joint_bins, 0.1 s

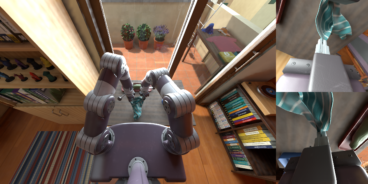R joints -18 44 43 67 1 26 -100, 461 -57 92, 0 0 -100, 88 47 0, 3. L joints -19 48 5 115 0 11 -43, 399 71 149, 1 0 -100, -88 -47 -1, 2. Torso joints 832. Base. Head 0 57. Camera 13 0 895, 54 0 -84, 0 -100 0

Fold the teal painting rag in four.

129 123 128 132 126 130 133 7 129 126 127 128 129 131 121 8 128 128 128 128 128 128
